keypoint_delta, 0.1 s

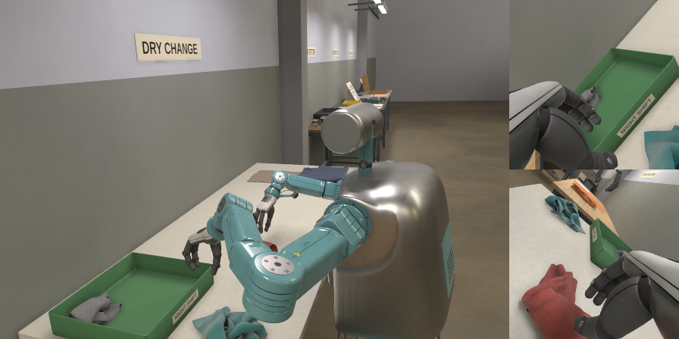R 4 645 1459, -15 97 -19, -58 -24 -78, 28, tips 15 25 124, 21 67 125, 4 68 125. L -158 518 942, -7 100 5, 85 8 -52, 43, tips 15 -18 124, 21 -75 125, 4 -76 126. Base. Camera 1539, -1 26 96, 100 5 0

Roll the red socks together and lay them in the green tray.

R500501500503501503497499496t500499500i500502500m500502500 L500500500504500498496500502t500500500m500501499
